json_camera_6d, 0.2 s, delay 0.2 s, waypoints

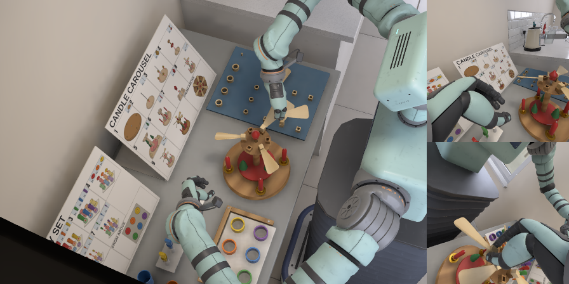R 181 -76 1592, 8 48 87, 7 87 -48, 2, tips 13 28 104, 14 48 106, 5 38 53. L -15 120 1502, 56 3 83, 59 69 -42, 16, tips 13 -25 105, 18 -54 105, 3 -53 105. Base. Camera 2453, -8 -46 -89
{"right": {"position": [0.181, -0.076, 1.592], "rotation": [0.994, -0.100, -0.034, 0.071, 0.872, -0.484], "gripper": 0.002, "thumb": [0.013, 0.028, 0.104], "index": [0.014, 0.048, 0.106], "middle": [0.005, 0.038, 0.053]}, "left": {"position": [-0.015, 0.120, 1.502], "rotation": [0.586, -0.721, -0.370, 0.590, 0.692, -0.416], "gripper": 0.016, "thumb": [0.013, -0.025, 0.105], "index": [0.018, -0.054, 0.105], "middle": [0.003, -0.053, 0.105]}, "base": [0.000, 0.000, 0.000]}

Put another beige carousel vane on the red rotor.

{"right": {"position": [0.148, -0.025, 1.588], "rotation": [0.993, 0.050, -0.109, -0.097, 0.871, -0.482], "gripper": 0.000, "thumb": [0.014, 0.038, 0.101], "index": [0.015, 0.038, 0.102], "middle": [0.005, 0.038, 0.053]}, "left": {"position": [-0.016, 0.121, 1.502], "rotation": [0.581, -0.725, -0.369, 0.595, 0.688, -0.416], "gripper": 0.017, "thumb": [0.013, -0.025, 0.105], "index": [0.018, -0.053, 0.106], "middle": [0.003, -0.053, 0.105]}, "base": [0.000, 0.000, 0.001]}
